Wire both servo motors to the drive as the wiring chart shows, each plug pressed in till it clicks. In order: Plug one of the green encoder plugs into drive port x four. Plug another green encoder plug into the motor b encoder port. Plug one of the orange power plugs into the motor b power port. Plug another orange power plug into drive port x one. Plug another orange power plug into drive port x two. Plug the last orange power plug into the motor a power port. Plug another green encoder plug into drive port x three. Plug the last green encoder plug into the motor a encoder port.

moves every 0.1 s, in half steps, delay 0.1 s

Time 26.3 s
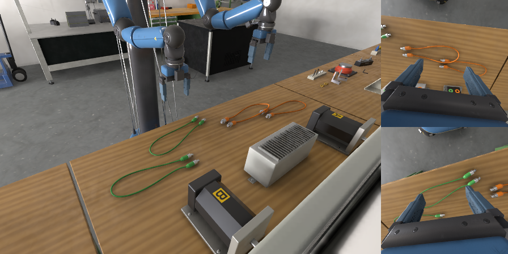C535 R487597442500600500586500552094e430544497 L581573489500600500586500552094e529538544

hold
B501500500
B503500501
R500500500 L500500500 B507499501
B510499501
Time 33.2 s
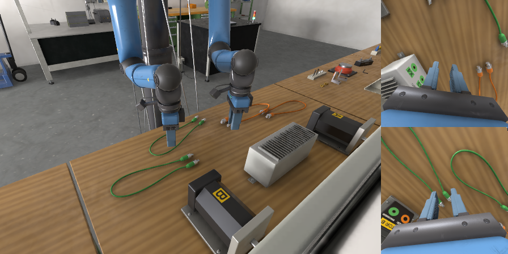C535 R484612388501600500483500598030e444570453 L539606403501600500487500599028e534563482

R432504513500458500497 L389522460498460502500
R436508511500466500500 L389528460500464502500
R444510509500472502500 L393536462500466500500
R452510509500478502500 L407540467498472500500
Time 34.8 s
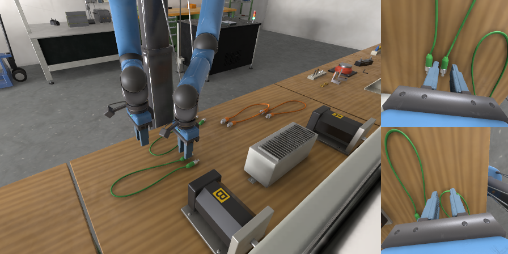C535 R460616392500600500445500583027e439569468 L498629389500600500444500583028e517552464

L500526502
hold
hold
L500500500500500500472
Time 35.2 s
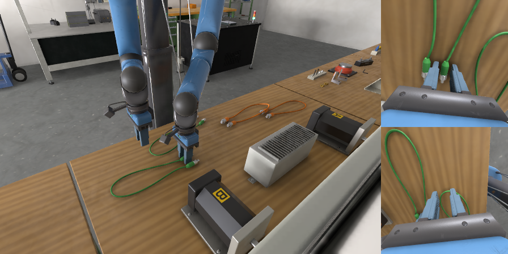C535 R460616392500600500445500583027e439569468 L498634389500600500444500583028e516550462

hold
hold
hold
hold
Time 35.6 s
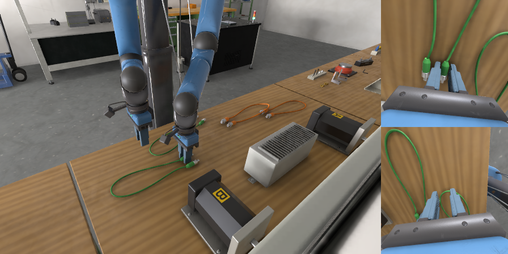C535 R460616392500600500445500583027e439569468 L498634389500600500444500583017e516550462

hold
hold
hold
hold
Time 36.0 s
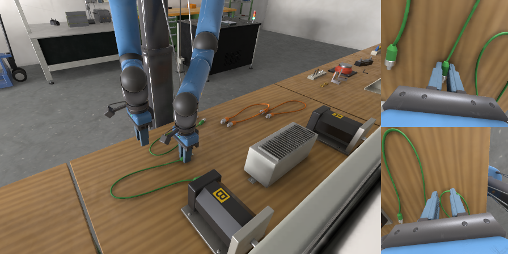C535 R460616392500600500445500583027e439569468 L498634389500600500444500583016e516550462

hold
hold
hold
hold
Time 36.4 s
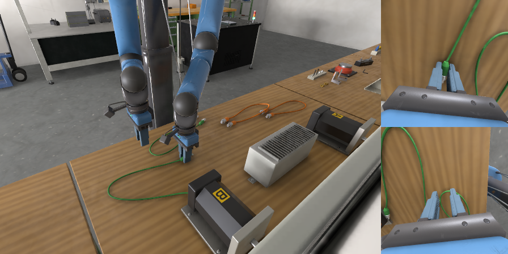C535 R460616392500600500445500583027e439569468 L498634389500600500444500583016e516550462

L510480510500504500500
L524464520500510500500
L543470535500534500500
R506498500500500500503 L555480547500560500500
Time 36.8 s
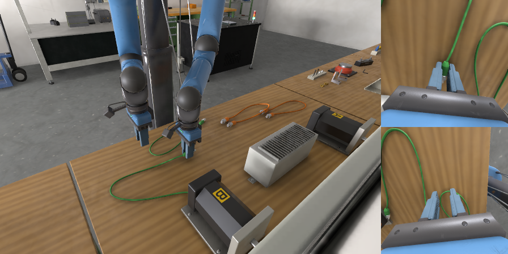C535 R460616392500600500445500583027e439569468 L501629391500600500450500587016e518554467

R524496496 L557490551500572500500
R550492487500500500506 L553498547502576500500
R580488479 L551500541502572500500
R602486470 L547500537500562498500
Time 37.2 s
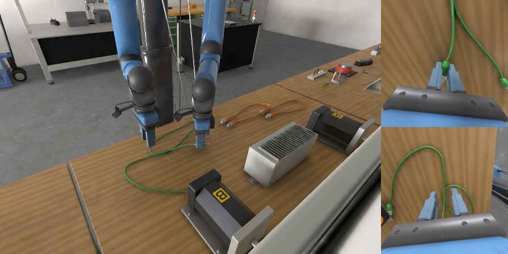C535 R468615390500600500445500583033e440570465 L513627402499600500502500600016e524562480

R614496468 L538500531500544498500
R614508470 L528500526502528500500
R600522474 L516498514500514500500
R582532479500500498503 L504500506500504500500
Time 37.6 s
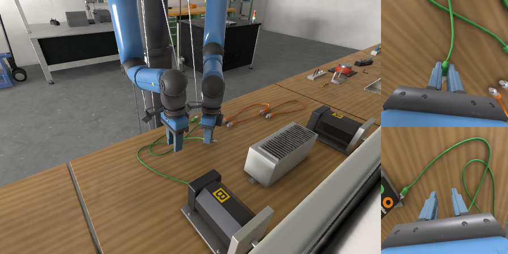C535 R492616384499600500445500583033e446570450 L521627408500600500532500595016e527565487

R558530485
R536524489 L498498500
R516512494
R504504500
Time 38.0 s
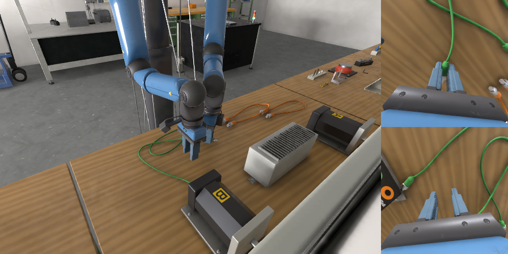C535 R503622381500600500445500583036e453569443 L521627408500600500532500595016e528565488

L500500500
hold
hold
hold
L508476496
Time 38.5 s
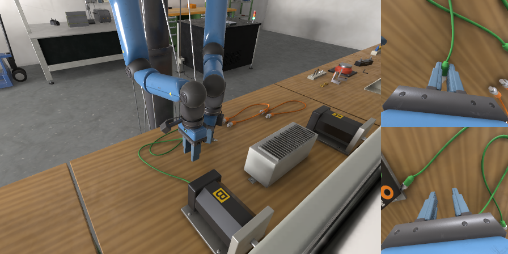C535 R504622381500600500445500583036e453569443 L521627408500600500532500595016e528565488

L520452488500504500500
L546448475500522500500
L569460465500542500500
L581480459502558500500
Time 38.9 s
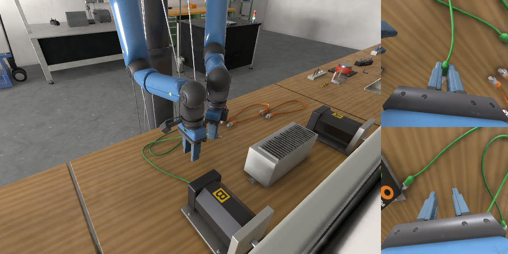C535 R503622381500600500445500583036e453569443 L526619406500600500539500592016e529564486

L581502457502564500500
L575518457500556500500
L563526459500542500500
L545526467500524500500
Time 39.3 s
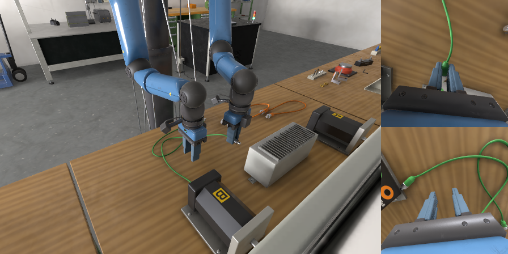C535 R504622381500600500445500583036e453569443 L543619396499600501574500567016e535560475

L530522478
L514512488
hold
hold
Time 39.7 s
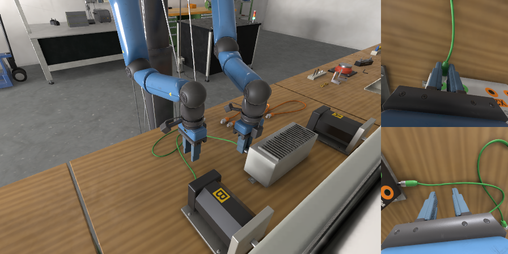C535 R504622381500600500445500583036e453569443 L551624391499600502581500559016e538555468

hold
hold
hold
hold
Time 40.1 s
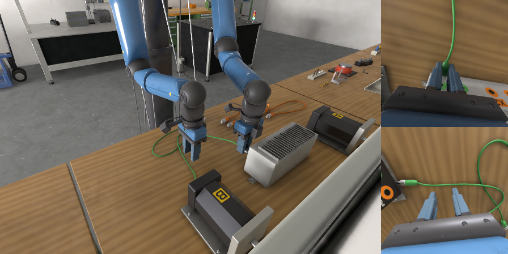C535 R503622381500600500445500583036e453569443 L551624391499600501581500559016e538555469

hold
hold
hold
L500500500
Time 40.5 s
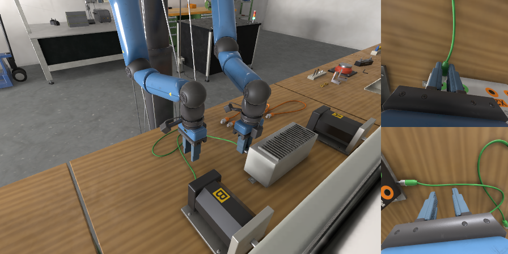C535 R503622381500600500445500583036e453569443 L551624391499600501581500559016e538555469

hold
hold
L502500498
L506500494
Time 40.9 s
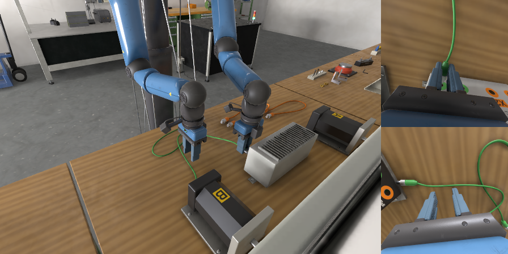C535 R503622381500600500445500583036e453569443 L551624391499600501581500559016e538555469

L508500490
L508500488
L510500488
L512498486
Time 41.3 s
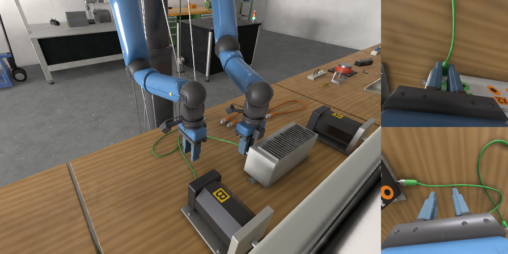C535 R503622381500600500445500583036e453569443 L552624389499600501581500559016e539554466

L516498480498500498500
L518498478
L520496476
hold
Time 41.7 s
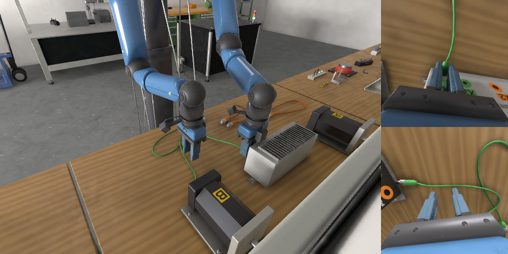C535 R503622381500600500445500583036e453569443 L553624387499600502581500559016e540551463

L508498490
L504498498
L500500502
L498500506
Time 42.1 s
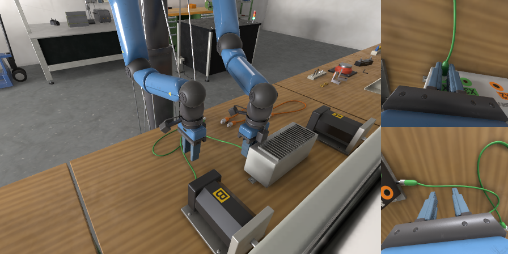C535 R503622381500600500445500583036e453569443 L554624387499600502581500559016e540551463

hold
hold
hold
hold
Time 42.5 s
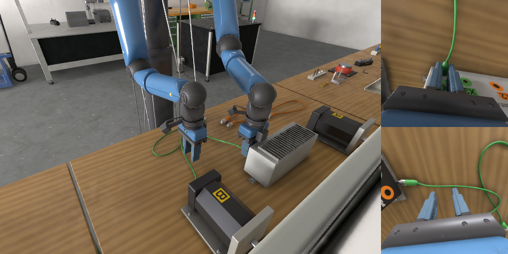C535 R504622381500600500445500583036e453569442 L554624387500600500581500559016e540552464

hold
hold
L500500504
L500500502502500500513
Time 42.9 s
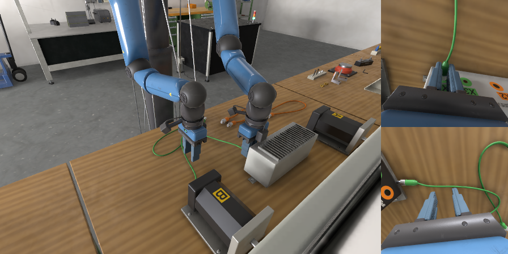C535 R504622381500600500445500583036e453569443 L554624387500600500581500559016e540552464

hold
hold
L500500502
hold
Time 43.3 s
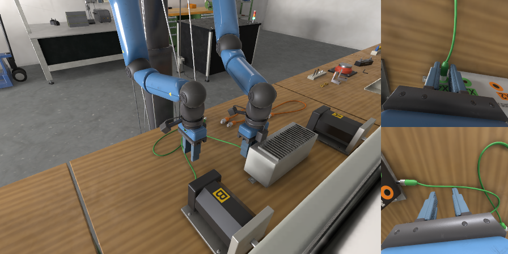C535 R503622381500600500445500583036e453569443 L554624387500600501581500559030e540552464

hold
hold
hold
hold
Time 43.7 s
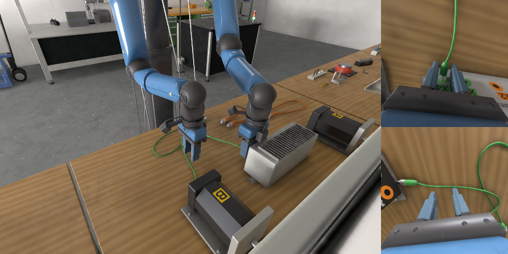C535 R503622381500600500445500583036e453569443 L554624387500600501581500559029e540552464

hold
hold
hold
hold
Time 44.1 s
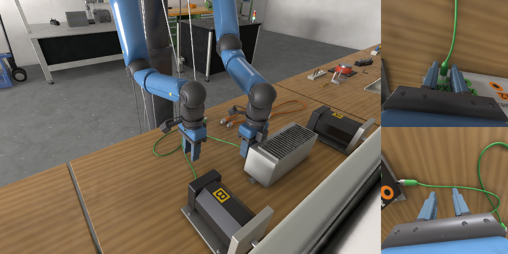C535 R503622381500600500445500583036e453569443 L554624387500600501581500559029e540552464

hold
hold
hold
hold
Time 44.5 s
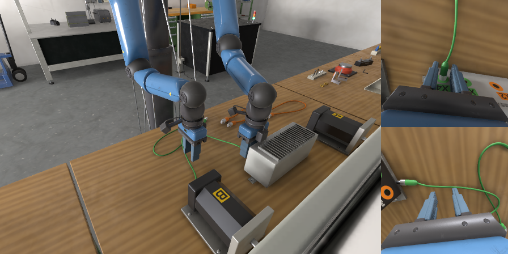C535 R503622381500600500445500583036e453569443 L554624387500600501581500559029e540552464

hold
hold
hold
hold
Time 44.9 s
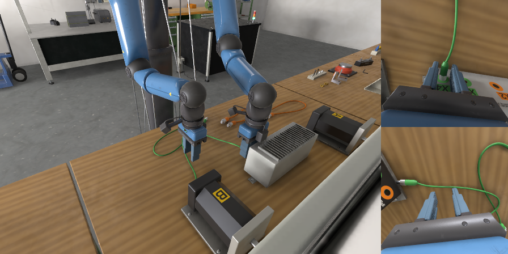C535 R503622381500600500445500583036e453569443 L554624387500600501581500559029e540552464

hold
hold
hold
hold
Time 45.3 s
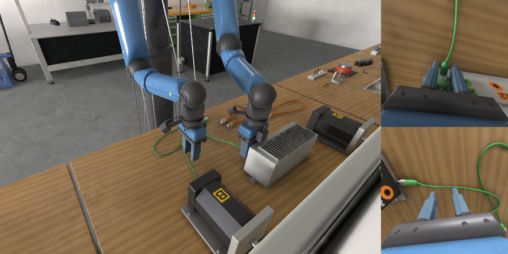C535 R503622381500600500445500583036e453569443 L554624387500600501581500559029e540552464

hold
hold
hold
hold
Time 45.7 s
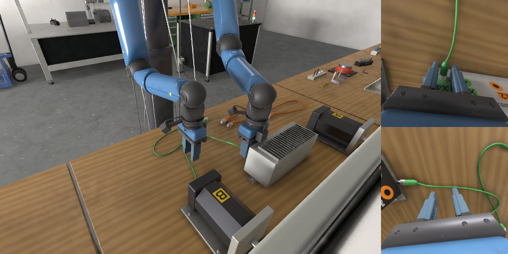C535 R503622381500600500445500583036e453569443 L554624387500600501581500559029e540552464

R502492490502518498500 L496478508
R504486482502538496500 L492454520
R508482476502558494500 L491444550
R508480474504574490500 L491444580498500500500
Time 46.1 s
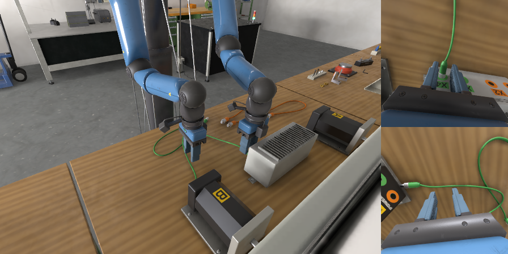C535 R504620379502600501457500590036e454569441 L553619389500600501581500559029e539554467

R508482472502584488500 L495462592
R508484470500586488500 L499480588
R510488470498586488500 L501492568
R507494466496588490500 L501496544
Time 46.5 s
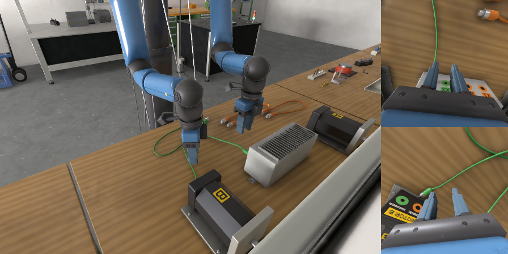C535 R506617373510599499516500599036e455568438 L552610406500600499581500559029e537564484

R507502464494588490500 L500500522
R507506464492584490500
R506512470492576492500 L500500500500500498500
R504518474494566494500
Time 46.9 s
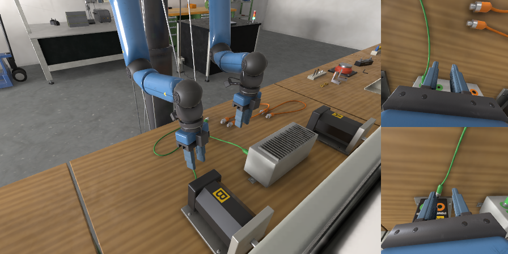C535 R508617365513598486573500568036e455568438 L552610412500600500581500559029e536566490

R502520480494546498500
R502518486496528500500
R500510492498512498500
R500504496
